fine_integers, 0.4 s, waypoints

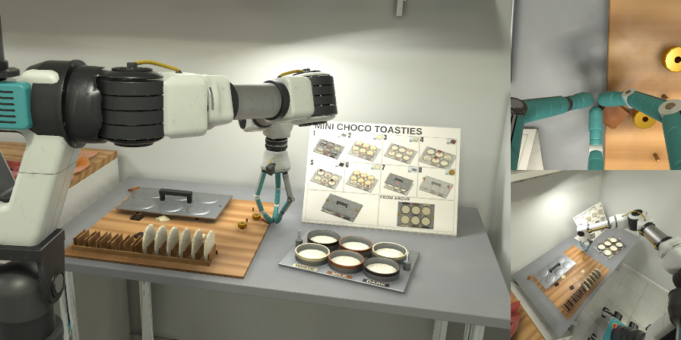R 648 -395 785, 0 1 -100, 60 80 0, 6, tips 0 -9 199, 8 5 200, -8 5 200. Base. Camera -795 -474 1421, 94 9 -32, 10 -100 1
64803,-39544,78489,-9872,-29760,-57,591,0,-936,19945,784,454,19979,-841,473,19968,0,0,0

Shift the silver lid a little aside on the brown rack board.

63935,-37278,83096,-9875,-29761,-59,1367,0,-1286,19945,1134,604,19979,-1091,623,19968,4,37,2
